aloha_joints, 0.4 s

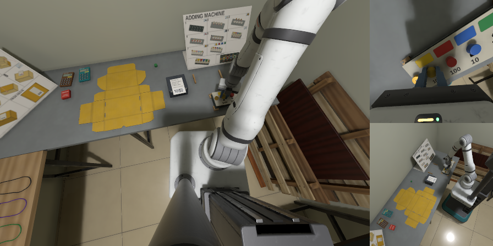R joints 16 24 136 0 20 0, 405 -97 49, -1 0 -100, -28 -96 0, 21. Torso joints 490. Base. Camera -20 149 695, 36 -1 -93, -1 -100 0
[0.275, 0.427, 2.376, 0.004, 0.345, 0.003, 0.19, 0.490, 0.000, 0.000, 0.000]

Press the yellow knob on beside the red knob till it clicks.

[0.275, 0.422, 2.373, 0.004, 0.352, 0.003, 0.29, 0.491, 0.000, 0.000, 0.000]
